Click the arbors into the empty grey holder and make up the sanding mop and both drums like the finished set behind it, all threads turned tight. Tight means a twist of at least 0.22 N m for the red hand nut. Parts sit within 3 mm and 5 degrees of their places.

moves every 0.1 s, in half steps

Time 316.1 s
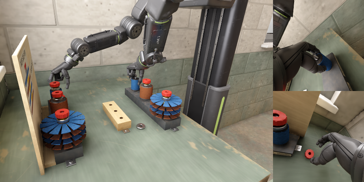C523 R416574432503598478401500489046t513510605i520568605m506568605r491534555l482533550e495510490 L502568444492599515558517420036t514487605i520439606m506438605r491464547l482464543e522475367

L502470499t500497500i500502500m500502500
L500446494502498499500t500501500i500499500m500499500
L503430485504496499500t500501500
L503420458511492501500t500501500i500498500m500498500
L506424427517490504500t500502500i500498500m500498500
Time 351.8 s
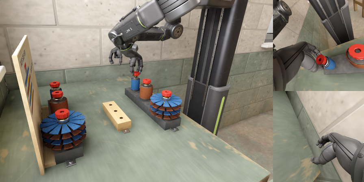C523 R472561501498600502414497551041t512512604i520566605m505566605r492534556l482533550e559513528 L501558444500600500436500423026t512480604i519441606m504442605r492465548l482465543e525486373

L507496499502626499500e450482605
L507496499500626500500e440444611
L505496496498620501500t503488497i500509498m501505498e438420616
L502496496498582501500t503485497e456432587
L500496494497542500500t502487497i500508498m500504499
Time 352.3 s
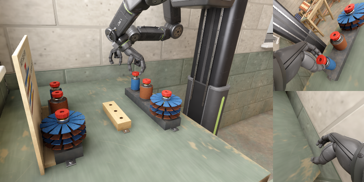C523 R472561501498600502414497551041t512512604i520566605m505566605r492534556l482533550e559513528 L502558444500600500400500502027t512481604i520441606m505443605r492464547l482465543e514475396

Lt502485497i499509498m500505499
L502498493500502500500t502483496i498510498m500507498
Lt504482495i498511497m500508497
L503498497500492500500t504486497i499508498m500506498
L504498499500456500500t502495499i500503499m500502499e515526456
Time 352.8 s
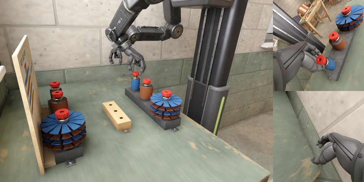C523 R472561501498600502414497551041t512512604i520566605m505566605r492534556l482533550e559513528 L502558444501600500400501506027t510481604i520441606m505442605r492464547l482465543e513474398

L504498499501414502500t501501500i501499500m500499500e535556415
L503498497501384502500t501501500i500498500m500498500e559576387
L502498496501374502500t501501500i500497500m500498500
L500500497500370500500t501502500i500497500m500497500e568550392
L499500498500370500500t500503500i500496500m500496500
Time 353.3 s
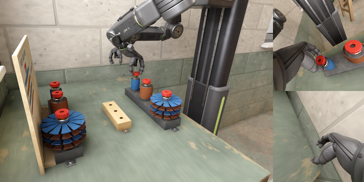C523 R473561500498600502414497550041t512512604i520566605m505566605r492534556l482533550e559513528 L502558443500600499431500428033t511484604i520438606m505438606r492464547l482465543e523485377

L498498501501370502500t500503500
L499498498501370502500t501501500r500500501l500500501
L500496497503370503500r500501504l500502504
L503496500504372502500t501499500r500501503l500501503
L503494503505372503500t501499500i500501500r500501505l501502504e596568471
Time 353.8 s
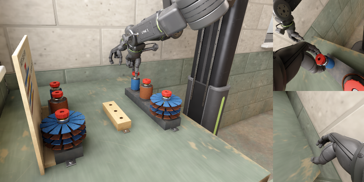C523 R473561501498600502414497550041t512512604i520566605m505566605r492534556l482533550e559513528 L502558443501600498520498402037t512486604i520435606m505436606r492465551l481466546e536490360

L503494503505372503500r500501504
L500494500504370505500l501501502
L499496498501376504500l500500501
L497496497501410504500r500500501l500500501
Lr500500501l500500501
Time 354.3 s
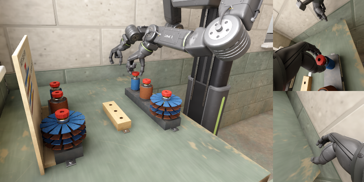C523 R473561501498600502414497550041t512512604i520566605m505566605r492534556l482533550e559513528 L502558444501600500586499450036t512485604i520436606m505436606r492466554l482467549e559510366

Ll500500501
hold
hold
L503498497t500497500i500504500m500503500
Lt500495500i500506500m500506500
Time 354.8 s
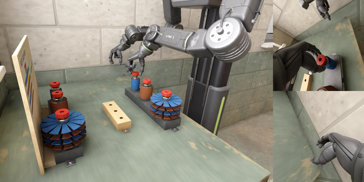C523 R473561500498600502414497550041t512512604i520566605m505566605r492534556l482533550e559513528 L501558443500600500588500452033t512484604i520438606m505437606r492466555l482467550e561511367

Li500507500
Lt500496500i500501500m500506500
Lt500501500m500506500
Lt501497500i499505499m500502499
Lt501490498i499509498m500504498r500500499l500500499
Lt501483496i499512497m500507497r500500497l501500498
L503500500500506500500
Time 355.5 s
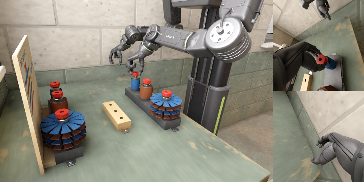C523 R472561501498600502414497550041t512512604i520566605m505566605r492534556l482533550e559513528 L501558443500600500588500452027t512481604i520441606m506443605r492466553l482467548e561511367

L503500500500542500500t501488497i499509498m500506498l501499498
L504500502500584500500r500500498l501500498
L504498502502614499500r500500498l500500498
L504498502502624499500t503486497i499510498r500500498l500500498
L503498500502626499500t504484496i498511497m499508497r500500498l500500498
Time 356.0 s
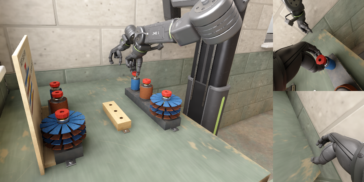C523 R472561500498600502414497550041t512512604i520566605m505566605r492534556l482533550e559513528 L501558444500600500536500407026t511481604i520441606m506442605r492466550l482467545e546498359

L503498497500624500500t504482495i498511497r500500498
L503498497502624499500r500499498l500499498
L504498499502626499500i499512497m500508497
L504498499502628499500t502484496i499513497
L506498498502628499500
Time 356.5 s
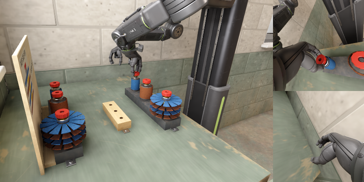C523 R473561501498600502414497551041t512512604i520566605m505566605r492534556l482533550e559513528 L501558444499600500444500417026t512480604i520440606m505442605r492465548l482466543e528486369

L506498498500628497500r499499499l500499499
L507498499499628498500e450482608
L507496499500626500500e438442613
L505496496500618500500t504484496i499510497m500507497r500499499e438418613
L502496496498582501500t504487497i499507498m500504498e456430584
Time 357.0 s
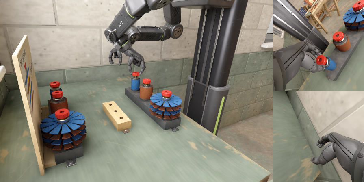C523 R472561501498600502414497551041t512512604i520566605m505566605r492534556l482533550e559513528 L502558444500600501400500497026t511482604i520442605m505443605r491464547l482465542e515478392

L500496494t503486497m500504499
L502498496500512500500t503485496i499509498
Lt503483496i499510498m500506498
L502498496t503482495i499511497m500508497
hold
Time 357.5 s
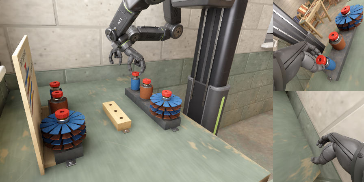C523 R472561501498600502414497550041t512512604i520566605m505566605r492534556l482533550e559513528 L502558444501600500400501508026t511481604i520441606m504443605r492464547l482465542e513474398

L503498497498492501500t503486497i499508498m500506498
L503498497498456501500t501495499i500503499m500502499e515524456
L503498497501414502500t500501500i500499500m500499500e535554415
L503498497501384502500t501501500i500498500e559576387
L502498496501374502500t501502500i500498500m500498500
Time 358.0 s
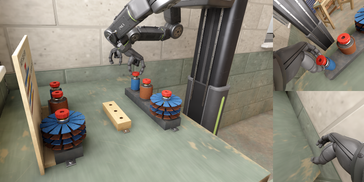C523 R472561500498600502414497550041t512512604i520566605m505566605r492534556l482533550e559513528 L502558444500600500409500460031t510484604i520440606m504441605r492464547l482465542e518481387

L500498497501370502500t501502500i500497500m500498500e567550390
L499498498501370502500t501503500i500497500m500497500
L498498501501370502500t500501500m500497500
L499498498501370502500
L499498498504370502500i500498500r500500501l500500501
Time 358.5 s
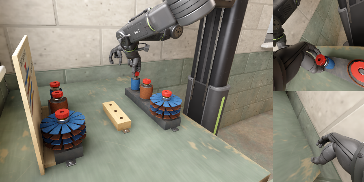C523 R473561501498600502414497550041t512512604i520566605m505566605r492534556l482533550e559513528 L501559443500600497482497402036t511485604i520437606m505437606r492464547l482465542e531488365

L502496499504372502500t501500500i500499500r500501503l500502504
L504494502504372502500e597568472
L503494503505372503500l500501503
L500494500504370505500t501500500m501500500r500500502l500500502
L497494497502376506500i500501500l500500502
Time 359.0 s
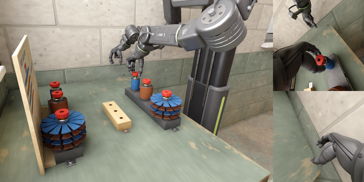C523 R473561501498600502414497550041t512512604i520566605m505566605r492534556l482533550e559513528 L502559444502600499563498422037t512485604i520436606m505436606r492465550l481467546e551502361

L497494497501410504500l500500502
L497496497501452504500r500500502l501500501
Ll501500501
Ll501500501
Lr500500502l500500501
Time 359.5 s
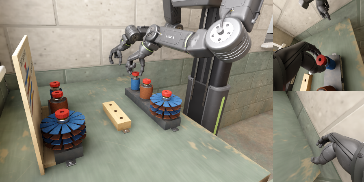C523 R472561501498600502414497550041t512512604i520566605m505566605r492534556l482533550e559513528 L501558443500600500588500453036t512485604i520436606m505436606r492465553l482467549e561511368

Lt500498501i500504500m500503500r500501503l500500501
Lt500495501i500506500m500506500
Lt500495500i500506500
Lt500494500i500501500m500506500
Lt500498499i500502499m500501499
Lt501491498i500506498m500503498r500500499
Lt501484496i499509498m500506497r500500497l500500498
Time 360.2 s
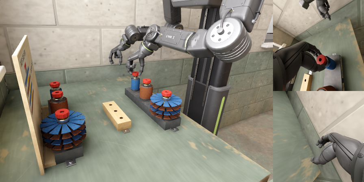C523 R473561501498600502414497550041t512512604i520566605m505566605r492534556l482533550e559513528 L501558443500600500588500453028t512482605i520440605m505442605r492466555l482467550e561511367

Lt502480495i499511498m499509497l501500498
L503498500500506500500
L503498500500544500500r500500498l501499498
L503500500500586500500i498511497r500500498l500500498
L503500500500614500500r500500498l500500498e391402443
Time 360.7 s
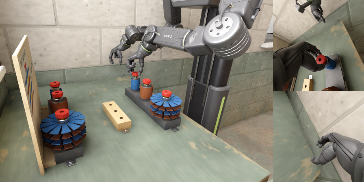C523 R473561501498600502414497550041t512512604i520566605m505566605r492534556l482533550e559513528 L501558443500600500580500440026t512481605i520441606m504443605r492466552l483466547e556507363

L503498500502624499500
L503498500500624497500r500500498l500500498e374388491
L502498499500624497500
L502498499502624499500
L504498499502626499500r500499498l500499499
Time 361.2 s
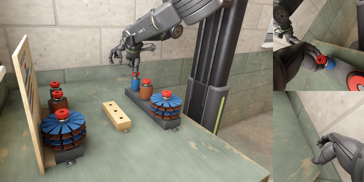C523 R472561501498600502414497551041t512512604i520566605m505566605r492534556l482533550e559513528 L501558444500600499490499401026t513480605i520440605m504443605r492466549l482467544e532487362

L504498499502628499500
L504498499502628499500
L504498499502628499500
L507498499500626500500e451478602
L507496499500626500500t501482495i499512497m501508497r499499499l500499499e440444611
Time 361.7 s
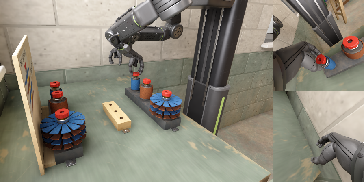C523 R472561501498600502414497551041t512512604i520566605m505566605r492534556l482533550e559513528 L501558444500600501412500453026t512480605i520440605m504442605r492465548l482466543e521485382

L506496498500618500500e438420613
L503496495497582500500e458434586
L502496496497542500500
hold
hold
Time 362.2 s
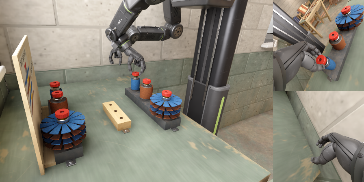C523 R473561501498600502414497550041t512512604i520566605m505566605r492534556l482533550e559513528 L502558444501600500400501508026t511481605i520441605m505443605r491464547l482465543e513474398

hold
L503498497501456502500t503485496i499508498m500506498e512524456
L504498499501412502500t502495499i500503499m500502499e535554412
L503498497501380502500t501501500i500499500m500499500e557576385
L502498496500372500500t501501500i500498500
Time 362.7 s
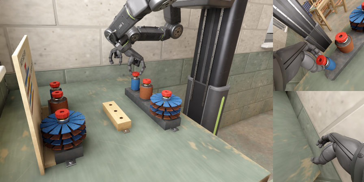C523 R472561501498600502414497550041t512512604i520566605m505566605r492534556l482533550e559513528 L502558444500600500403500478028t510482604i520441605m505442605r491464547l482465543e518481387

L500498497500370500500t501501500i500497500m500498500e568550392
L499498498501370502500t501502500i500497500m500498500
L497498500501370502500t501504500i500497500m500497500
L499498498501370502500t500503500
L500498497503370500500
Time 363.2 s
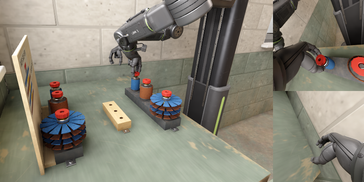C523 R473561501498600502414497550041t512512604i520566605m505566605r492534556l482533550e559513528 L501559443500600498473498404036t510486604i520437605m505437605r491464547l482465543e531488365

L503496500504372502500
L504494502505372503500t501500500r500500501l500500501
L503494503504372505500
L500494500504370505500r500502502l500500502
L497496497501376504500t501499500r501503503l501502504
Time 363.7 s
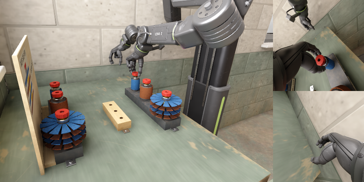C523 R473561500498600502414497550041t512512604i520566605m505566605r492534556l482533550e559513528 L502558444501600499563499423037t511486604i520436605m505436605r491465548l481465544e551502361

L498496494501412504500t501499500r500501505l500501503
L499496496501452504500l501502504
Lr500500502
L499498498501496502500r500500502l501501502
Lr500500502l500500502
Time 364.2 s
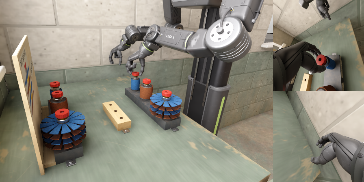C523 R473561501498600502414497550041t512512604i520566605m505566605r492534556l482533550e559513528 L501558443500600500588500453037t512486604i520436605m505436605r492467553l482467549e561511367

hold
Lt501497500i500503500m500503500r500500502
Lt501495500i500505500m500505500r500500501
Lm500505500
Lt500495500i500505500m500505500
Lt500499500i500501500m500501500
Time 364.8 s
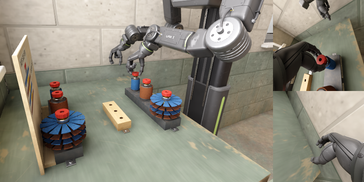C523 R473561501498600502414497550041t512512604i520566605m505566605r492534556l482533550e559513528 L501558443500600500588500453029t513482605i520440606m505441605r492467555l482467550e561511367

Lt501493499i499503500m500503499r500500499l501500499
Lt501486496i499506498m500506497r500500498l501500498
Lt502481495i499509498m500509497r500500497
L503500500500506500500l500500498
L503500500500544500500t501487497i499508498m500506498r500500498l500500498
L503500503500584500500r500500498
L503500503500614500500r500500498l501500498
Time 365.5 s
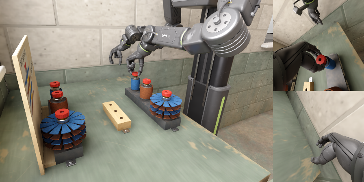C523 R473561500498600502414497550041t512512604i520566605m505566605r492534556l482533550e559513528 L501558443500600500569500427027t511481604i520441605m505442605r492467552l482467547e556506363

L504498502502624499500t502486497m500507498r500500498
L503498500502624499500t504484497m500508498r500500498l500500498
L502498499499624498500t504482496i499509499r500500498e398418522
L502498499500624500500t504482495i499509498m499509497r500499498l500500498
L506498500502626499500i498511497l500499499
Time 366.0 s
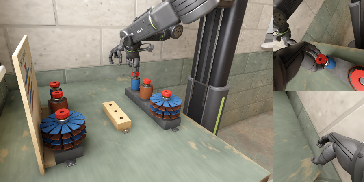C523 R472561501498600502414497551041t512512604i520566605m505566605r492534556l482533550e559513528 L501558444499600499480499402026t513480604i521440606m505442605r492466549l482467544e532487362

L507498499503626497500l500499499
L507498499502628496500e446490594
L507498499500628497500m501509497r500499499l500499499e452494601
L507498499500628500500e452480607
L507498499500626500500e443448612
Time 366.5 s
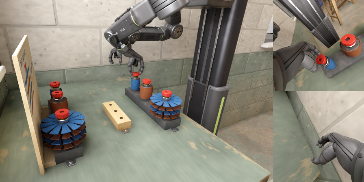C523 R472561501498600502414497551041t512512604i520566605m505566605r492534556l482533550e559513528 L501558444500600501407500462027t512481604i519441605m505442605r492465547l482465543e521485382

L507498496498618501500e440420611
L503496495497582500500t502484496i500508498m500506498r499499499e456432587
L502496493497542500500t502482496m500506498
Lt502481495i499509498m500507498
Lr500499500
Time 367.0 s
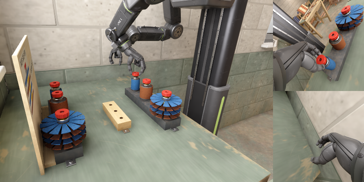C523 R473561501498600501414497550041t512512604i520566605m505566605r492534556l482533550e559513528 L502558444501600500400501508027t511481604i520441605m505442605r491464547l482465543e513474398

L503498495
L503498497501492502500t503486497i499507499m500506498
L504498499501456502500t502495499i500502499m500502499e515526456
L504498499501414502500t501501500i500499500m500499500r500501500e535556415
L503498497500384500500t500501500i500499500e559576390
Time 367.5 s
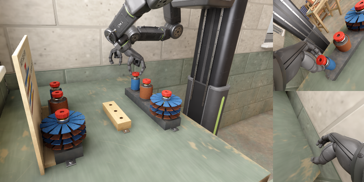C523 R472561501498600502414497550041t512512604i520566605m505566605r492534556l482533550e559513528 L502558444500600500401500486029t510483604i520441605m504441605r491464547l482465543e515478392

L502500496500374500500t501501500i500498500m500498500
L500500497500372500500t501502500i500497500m500497500e568550392
L500500500501370502500t501503500m500497500
L498498501501370502500t500502500
L499498498501370502500t500501500m500498500r500500501l500500501
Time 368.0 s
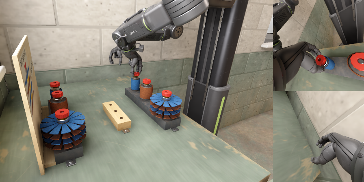C523 R473561501498600502414497550041t512512604i520566605m505566605r492534556l482533550e559513528 L502559444500600499455499411035t511485604i520437605m504438606r492465547l482465543e529488369

L500496497501372502500t501500500r500502502
L503496500504372502500m501499500r500501505l501502504e575536446
L504496502505372503500
L503496503504372505500
L501494502504370505500r500500502l500500501
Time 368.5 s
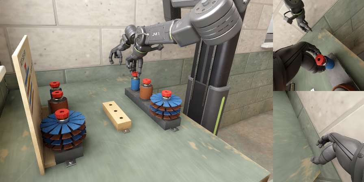C523 R473561500498600502414497550041t512512604i520566605m505566605r492534556l482533550e559513528 L502559443502600499547498412036t512485604i520437605m505436606r492466552l482467547e546498359

L499494498501376504500l500500501
L497494497501412504500r500500502l500500502
L497496497501454504500t501500500
Lr500500502
Ll500500501
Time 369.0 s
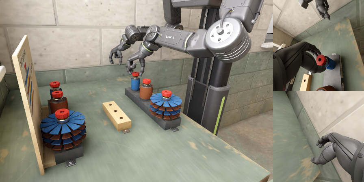C523 R473561501498600502414497550041t512512604i520566605m505566605r492534556l482533550e559513528 L501558443500600500588500452036t512486604i520437605m505436606r492466554l482467549e561511367

Ll500500501
Lt500497500i500503500m500504499
Lt500495500i500505500m500506499
L503498500m500505500
Lt500496500i500505500m500504500
Lt500498500i500502500m500501500
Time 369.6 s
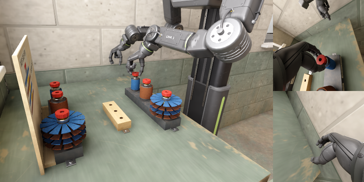C523 R472561501498600502414497550041t512512604i520566605m505566605r492534556l482533550e559513528 L501558443500600500588500452029t512483605i520440606m505441605r492466555l482467550e561511367

Lt501491498i499505499m500504498r500500499l501500499
Lt502484496i499508498m500507497r500500497l501500498
Lt502482495
L503498500500506500500t502482495i499510497m499508497l501500498
L503498500500546500500r500500498l500500498
L503500503500592500500t502483496r500500498
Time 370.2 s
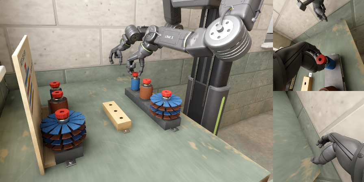C523 R473561501498600502414497550041t512512604i520566605m505566605r492534556l482533550e559513528 L501558443500600500580500439026t512480604i520441605m504442604r492466552l482467547e559510366

L503498503500624500500r500500498l500500498
L504498502500632497500
L502498499500632497500i499510498m501508498r500500498l500499498
L502498499500632497500
L503498500502634499500
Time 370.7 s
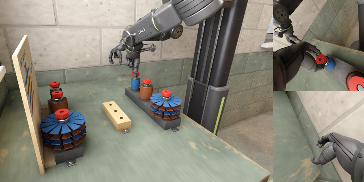C523 R472561501498600502414497551041t512512604i520566605m505566605r492534556l482533550e559513528 L501559444500600498491498400026t513480604i520440605m505442605r492466549l482466544e534488361

L506498500503636497500r500499498l500499499
L507498499503638497500
L507498499503638497500
L507498499502636499500
L507498499500628500500e443452612
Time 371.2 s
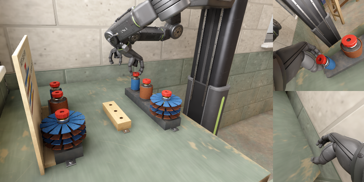C523 R472561501498600502414497551041t512512604i520566605m505566605r492534556l482533550e559513528 L501559444500600501409500458026t512481604i520441605m505442605r492465547l482465543e522486381

L506496498500590500500m500509497r500499499e452448583
hold
hold
L503498495498502501500
hold
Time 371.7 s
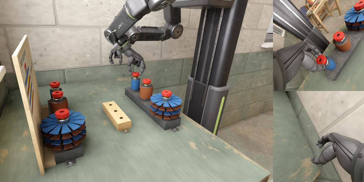C523 R472561501498600502414497550041t512512604i520566605m505566605r492534556l482533550e559513528 L502559444500600500401500487027t511481604i520442605m505442605r492464547l482465543e516479392

L503498497498492501500t503486497i499507498m500506498
L503498497500452500500t501495499i500502499m500502499e523528456
L503498497500408500500t501501500i500499500m500499500e552558416
L502498496501376502500t501501500i500499500m500499500
L500498494501364502500t501501500i500498500m500498500
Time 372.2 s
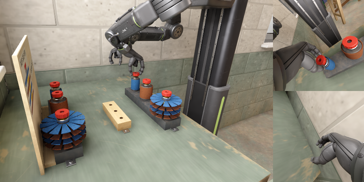C523 R472561500498600502414497550041t512512604i520566605m505566605r492534556l482533550e559513528 L502559444500600499421499438031t511483604i520440605m505440605r492464547l482465543e522486381

L500498497501360502500t501502500i500497500m500498500
L500498500501360502500t500503500i500496500m500498500
L498498501501360502500i500498500
L500496500504362502500
L503496503504362502500m500500499
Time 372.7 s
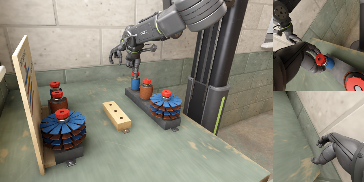C523 R472561501498600502414497550041t512512604i520566605m505566605r492534556l482533550e559513528 L501559443501600497514497401037t511486604i521436605m505437605r492464547l482465543e536491361

L504494502505362503500
L501494502504362505500r500500501l500500501
L499494498504368505500t501500500r500502502l500501503
L497494497502404506500m500500501r500502503
Lt501499500r500501504l500500503
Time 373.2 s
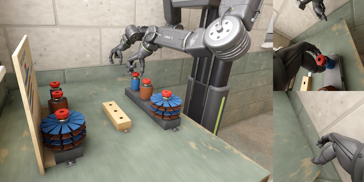C523 R473561501498600502414497550041t512512604i520566605m505566605r492534556l482533550e559513528 L502559443501600500584499446037t512486604i521436605m505437605r492466549l482466545e559510366

L499496498501482504500l500500502
Lr500500502
L500498497m500499500r500500502l500500501
Li499500500l500500501
Lr500500503l501501503
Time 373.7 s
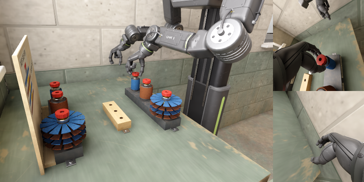C523 R472561500498600502414497550041t512512604i520566605m505566605r492534556l482533550e559513528 L501558443500600500588500453036t512485604i520436605m505436605r492466553l481466548e561512368

L503498500t500495500i500505500m500506500
Li500505500m500506500
Lt500495500i500505500m500506500
Lt500501500i499500500m500506500
Lt500495499i500503499m500502499
Lt501488498i499506499m500505498r500500498l500500498
Lt501486497i500507498
Lm500506498r500500497l501500498
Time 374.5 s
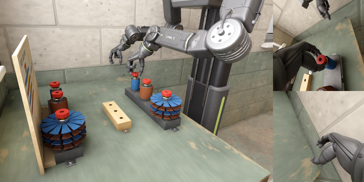C523 R473561501498600502414497550041t512512604i520566605m505566605r492534556l482533550e559513528 L501558443500600500588500453028t513481604i520440605m506442605r492466554l482467549e561512368

L503498500500526500500t501487497i499508499m499507498l501500498
L503500503500570500500t501487497r500500498
L503500503499610498500t501486497i499508499r500500498l500500498
L503500500500630497500i499508498m500507497r500500498l500500498
L502498499502634499500t502485496m501508497r500500498
